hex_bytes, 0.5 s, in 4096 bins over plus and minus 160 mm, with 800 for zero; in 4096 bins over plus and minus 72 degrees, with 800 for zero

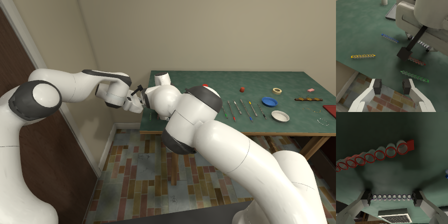R 13 709 786, 18 98 -7, 35 0 94, 71. L -160 647 824, 75 57 32, 39 0 -92, 37. Camera 1523, 0 66 75, 100 0 0

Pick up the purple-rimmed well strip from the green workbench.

7E97D96247F79917A13108008008008008008008AD
